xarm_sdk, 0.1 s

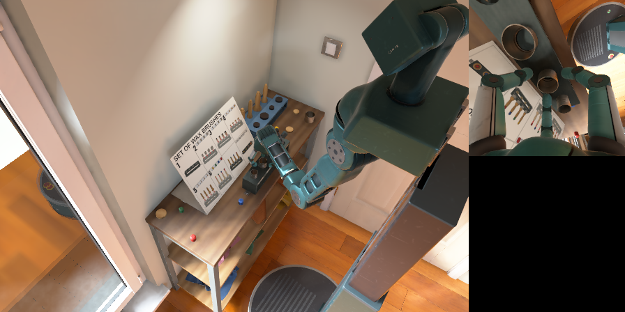R 443 -216 98, 0 0 -100, -57 82 0, 56, tips 0 -36 152, 32 18 152, -32 19 152. Base. Camera -23 588 1233, 39 -51 -77, -79 -62 1
arm.set_servo_cartesian([442.7, -216.2, 98.4, -179.9, -0.2, -145.4])
arm.set_gripper_position(325)
arm.move_thumb(0.0, -35.8, 152.0)
arm.move_index(31.7, 18.3, 151.9)
arm.move_middle(-32.3, 18.7, 151.8)
base.move(0.0, 0.0, 0.0)

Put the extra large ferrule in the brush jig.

arm.set_servo_cartesian([433.8, -219.4, 122.2, -179.9, -0.2, -147.4])
arm.set_gripper_position(339)
arm.move_thumb(0.0, -36.9, 151.9)
arm.move_index(33.6, 19.1, 151.8)
arm.move_middle(-32.3, 18.9, 152.3)
